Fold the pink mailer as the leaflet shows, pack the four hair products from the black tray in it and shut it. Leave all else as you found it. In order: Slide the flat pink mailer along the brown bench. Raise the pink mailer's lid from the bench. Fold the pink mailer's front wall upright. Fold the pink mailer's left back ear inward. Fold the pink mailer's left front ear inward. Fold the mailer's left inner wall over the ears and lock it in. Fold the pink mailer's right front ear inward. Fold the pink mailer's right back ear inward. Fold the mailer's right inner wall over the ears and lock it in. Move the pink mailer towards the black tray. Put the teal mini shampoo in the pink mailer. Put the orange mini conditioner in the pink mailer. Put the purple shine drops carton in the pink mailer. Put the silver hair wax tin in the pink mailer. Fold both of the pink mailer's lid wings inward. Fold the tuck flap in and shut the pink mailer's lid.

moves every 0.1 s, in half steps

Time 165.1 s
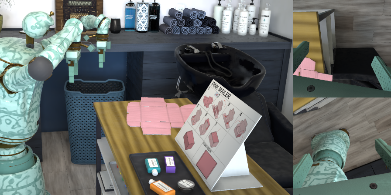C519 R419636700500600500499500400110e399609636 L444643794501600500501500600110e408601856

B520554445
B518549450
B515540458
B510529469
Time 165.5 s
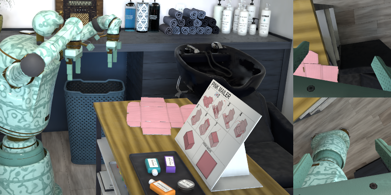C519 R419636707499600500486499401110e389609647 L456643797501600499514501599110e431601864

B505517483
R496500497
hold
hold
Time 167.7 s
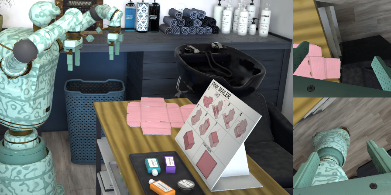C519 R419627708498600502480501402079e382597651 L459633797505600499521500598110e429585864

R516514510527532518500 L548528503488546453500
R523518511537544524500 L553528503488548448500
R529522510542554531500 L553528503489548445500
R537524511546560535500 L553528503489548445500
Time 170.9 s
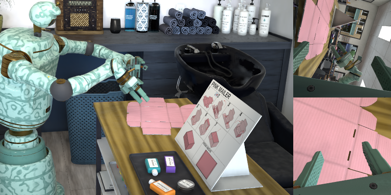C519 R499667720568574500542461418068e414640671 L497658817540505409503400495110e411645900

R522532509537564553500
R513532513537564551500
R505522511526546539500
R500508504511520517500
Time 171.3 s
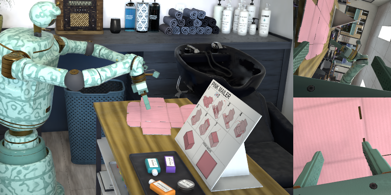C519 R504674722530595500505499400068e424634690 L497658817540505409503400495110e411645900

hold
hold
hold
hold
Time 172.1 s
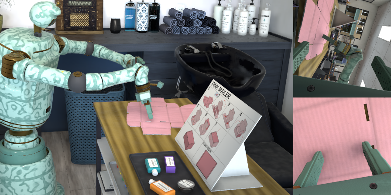C519 R508687723529596501502500400068e425639695 L497658817540505409503400495110e411645900

R502516499
hold
hold
R500508500
R500510500
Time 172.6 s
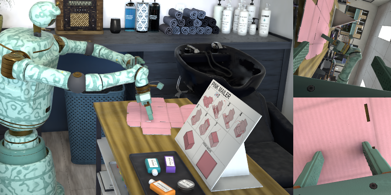C519 R508687723530595501502501400068e425640696 L497658817540505409503400495110e411645900

R500512500 L500500500
hold
R498514501
R489514505498498501500
R479514511
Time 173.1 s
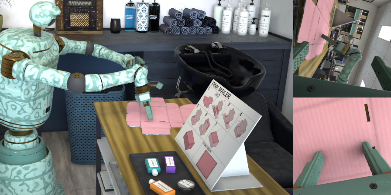C519 R507687724530595502502501400068e425640695 L497658817540505409503400495110e411645900

R464516518498498501500
R453516523498496501500
R444516528497494504500
R439516530497494504500
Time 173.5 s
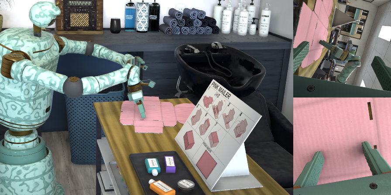C519 R498687729531595502504501400068e422643688 L497658817540505409503400495110e411645900

R435514530497494504500
R435516530497494504500
R436516532497494504500
R436516532497494504500
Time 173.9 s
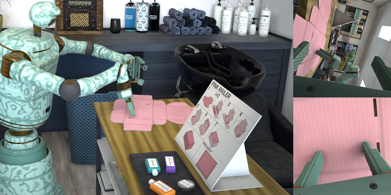C519 R484687735531595503507501400068e419644681 L497658817540505409503400495110e411645900

R440516528497494504500
R445518525497494504500
R456518520
R467518514498496505500
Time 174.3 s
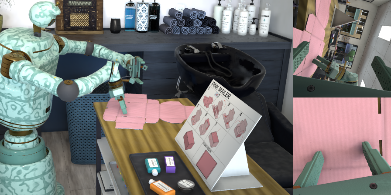C519 R475687740532595504509501400068e417644679 L497658817540505409503400495110e411645900

R479518511
hold
R493518504497498504500
hold
R493518504
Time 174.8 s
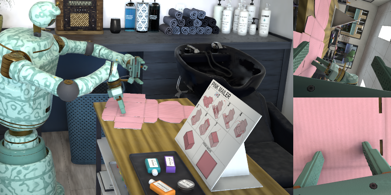C519 R474687741531595504510501400068e417644679 L497658817540505409503400495110e411645900

R486516507497494504500
R475516512497490504500
R465516520497486504500
R454518525497482504500
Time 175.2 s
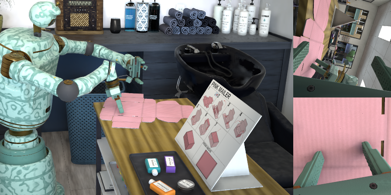C519 R470687743530595506515501401068e417644678 L497658817540505409503400495110e411645900

R448518530497478504500
R443516533497476504500
R446516531497478504500
R452516528497480504500
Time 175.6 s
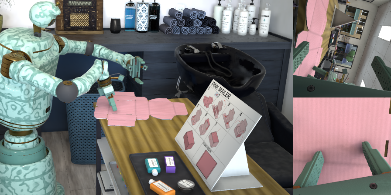C519 R461687749530595510528501404068e416645677 L497658817540505409503400495110e411645900

R460516522497484504500
R469516518497488504500
R480516510
R488516504496496502500
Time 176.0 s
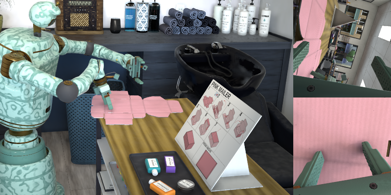C519 R455687753529595512537501407068e417645678 L497658817540505409503400495110e411645900

hold
hold
R495516503497498504500
R494516510497492504500
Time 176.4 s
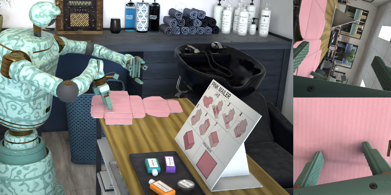C519 R454687753529595512538500407068e417644678 L497658817540505409503400495110e410645900

R492514520499484503500
R491514527499482503500
R491514527498484501500
R495514518498488501500
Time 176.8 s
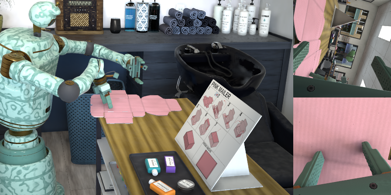C519 R453687757527595515547501412068e418645680 L497658817540505409503400495110e411645900

hold
hold
hold
R497494504
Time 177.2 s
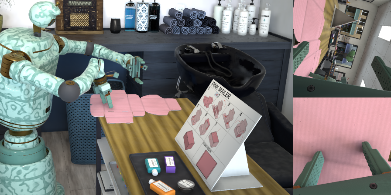C519 R453687758526595515549501413068e418645681 L497658817540505409503400495110e410645900

R493472499498496501540 L502504499
R481454480495480503540 L508522494
R464452460491462504536 L513544487
R458454452490454507500 L516554483501502497500
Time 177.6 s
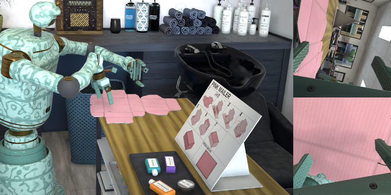C519 R449679754522596515562498421110e417639677 L499663816540505409503400495110e412648898

R457454450488454508500 L516556483
R457454450488452508500 L513556480500500500500
R457454450488452508500e480472468 L507552479
R457454450489454510500 L505532487
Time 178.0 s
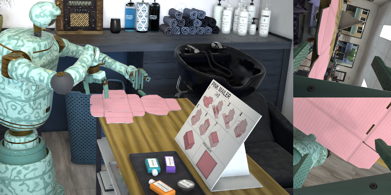C519 R440669743512598513586497448110e412632668 L502675811540505408502400495110e416655892

R457454450489454510500 L500510496
R455452451488452508500 L498500501
R458456456488456508500
R475474472492472506500
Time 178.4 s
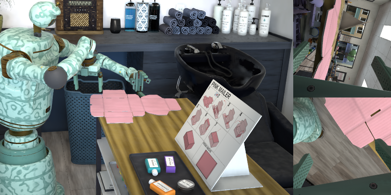C519 R432660733504600509597498477110e407624662 L502677811540505408502400495110e417656892

hold
hold
hold
R497498499
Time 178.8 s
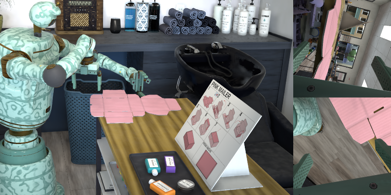C519 R430658731501600506599500485110e407623662 L502677811540505408502400495110e417656892

hold
L507498483
L523498451
L532498426
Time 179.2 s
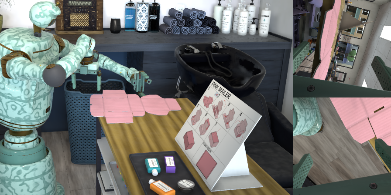C519 R430658731501600506599500485110e407623662 L504677806540505408502400495110e420657888

L534498420
L526496440
L511496472
L502498495
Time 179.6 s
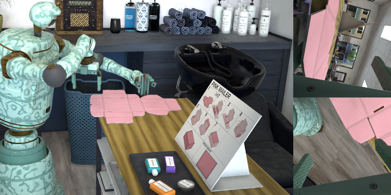C519 R430658731501600506599500485110e407623662 L510676793540505408502400495110e427659880

hold
L498500501500498500460
L498498501500500500460
L498498501500500500460
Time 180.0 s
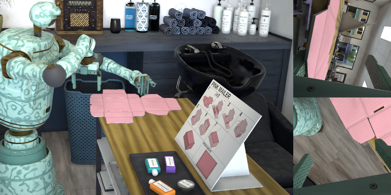C519 R430658731501600506599500485110e407623662 L510676793540505408502400495071e426659880

L500498500500500500460
L500498500500500500460
L500498500500500500468
hold
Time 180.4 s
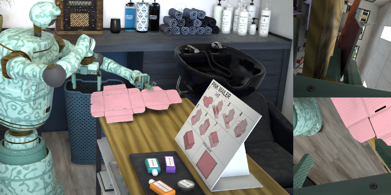C519 R430658731501600506599500485110e407623662 L510676793540505409502400495003e427659880

hold
hold
hold
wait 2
L496498500
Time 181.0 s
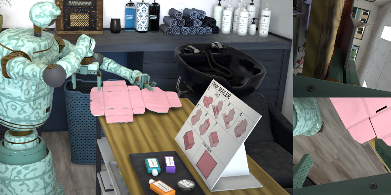C519 R430658731501600506599500485110e407623662 L510676793540505409502400495002e427659880

hold
L498498501
hold
hold
R497510517492502488500 L500496487492506497500
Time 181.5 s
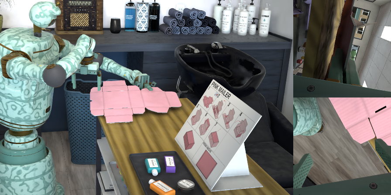C519 R430658731501600506599500485110e407623662 L510676793540505409502400495002e426659880

R494520532485504478500 L501494470484512495500
R494524537483504475500 L500496451487520497500
R492528533483504475500e533490548 L497498435496528500500
R491530531484504477500 L494504429500530500500
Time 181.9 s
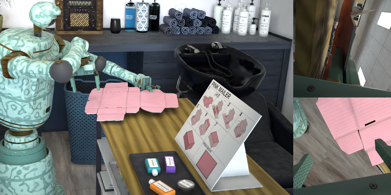C519 R429664738518598493597481483110e413620670 L510676783525497403500400503002e433662869

R492530533482502478500 L493512436500526500500
R492530533481502476500 L495522462503514501500
R492528533483504475500 L496526488504504500500
R490528534484504477500 L498514501
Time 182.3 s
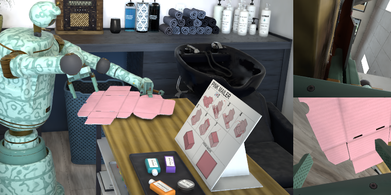C519 R427671745535591479591461485110e421615686 L509680774512499401500400501002e438662858

R491528531485504478500
R495516518489502487500
hold
hold
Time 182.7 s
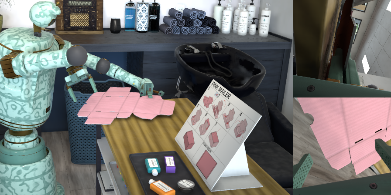C519 R426675750544585471586451487110e424610698 L509681775513499401500400501002e438662857

hold
R498500501
hold
R496498502
hold
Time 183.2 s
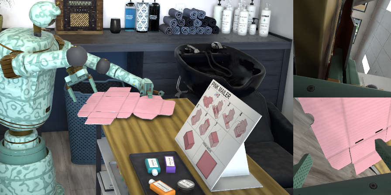C519 R426675750544585472586451487110e424610698 L509681774513499401500400501002e438662857

hold
R500500500
hold
R509514500505496497500e504536480
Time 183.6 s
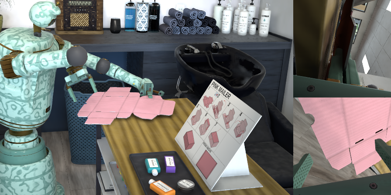C519 R426675750544585472586451487110e424610698 L509681775513499401500400501002e438662857

R527540500516490496500
R540560500522486496500 L499500498
R545566500523486493500
R534562501517490494500e469626446
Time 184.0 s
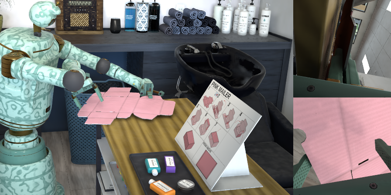C519 R435688750549587490586450487110e422634686 L509681774513500401500400500002e438662857

R517558498508494494500
R506546499502498495495
R503526501
R502512499501500506500
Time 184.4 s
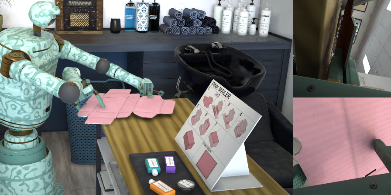C519 R437694750553584493583446487106e418647682 L509681775513500401499400500002e437662857

R502506499503498519500
R502502499504500531490 L499496498502502495500
R502498499504500540500 L498492496505506479500
R497498499504500545496 L496486497507510470500
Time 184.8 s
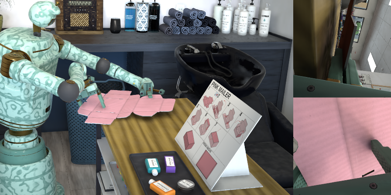C519 R437692750536593496592464486096e418645680 L509680774512501401488401498003e438661857

R497496499504500545500 L494480501508514467500
R499496498505500547495 L487474502507516465516
R499496498505502547500e501500502 L481466503509518464500
R502496499507502546494 L477460503509520464522
